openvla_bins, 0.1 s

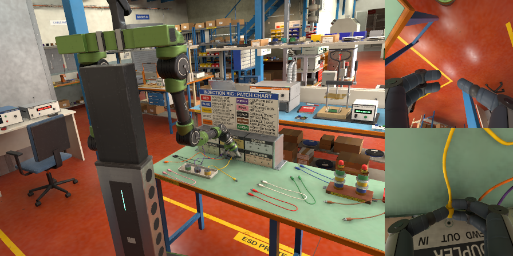R 266 210 1787, 14 80 59, -87 -19 46, 4, tips 0 -9 126, 12 12 130, -12 12 131. L -456 163 1870, 5 82 57, -99 11 -8, 26, tips 0 22 129, 12 -21 131, -12 -21 131. Base. Camera 838, -9 -94 -33

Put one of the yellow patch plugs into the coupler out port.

128 128 128 128 128 128 0 128 126 130 128 130 130 128 130 130 128 128 128 128 128 128 53 128 128 128 128 128 128 128 128 128 128 128 128
